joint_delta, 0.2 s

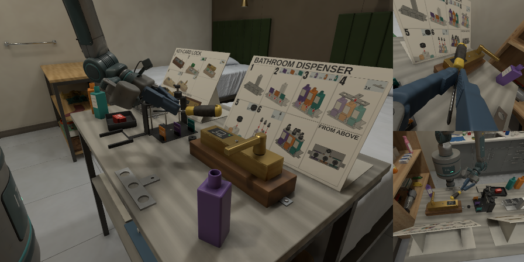R joints -32 54 111 -84 64 -19, 564 73 150, 49 -75 -45, -83 -56 5, 4. Torso joints 262. Camera 195 -447 357, 60 69 -40, 75 -66 -2

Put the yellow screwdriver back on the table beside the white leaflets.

R522476569240455558496
